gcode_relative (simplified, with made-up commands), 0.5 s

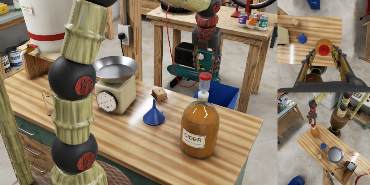R 609 -149 416, 27 3 -96, 10 -100 0, 58. Base. Camera -379 -494 974, 70 46 -55, 54 -84 -2

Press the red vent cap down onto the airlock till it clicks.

G91 G1 X18.8 Y6.4 Z-0.5 A-0.2 B3.0 C0.4 S18.1
